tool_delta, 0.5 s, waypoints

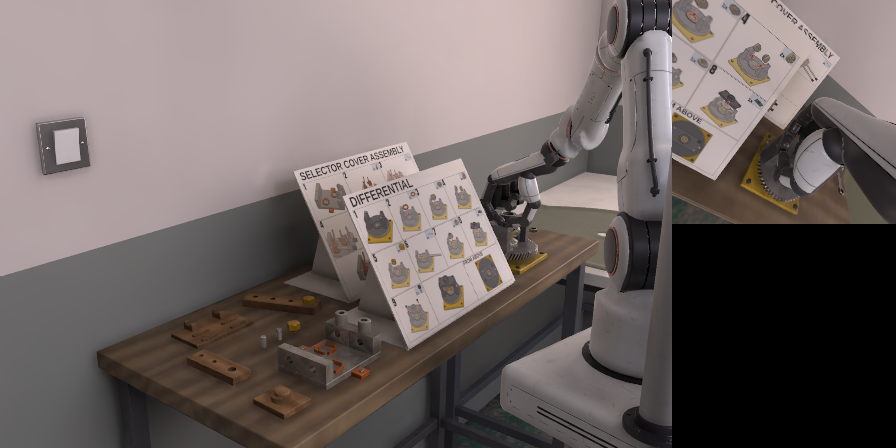R 388 496 1580, -6 100 5, -77 -8 63, 0, tips 23 52 154, 27 80 157, 9 63 99, -14 58 88, -31 58 79. Base. Camera 1457, 0 29 96, 100 2 0

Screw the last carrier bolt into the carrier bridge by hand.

R500500501500500500506t500495500i500505500m500500500r500500499l500500500 B500500500
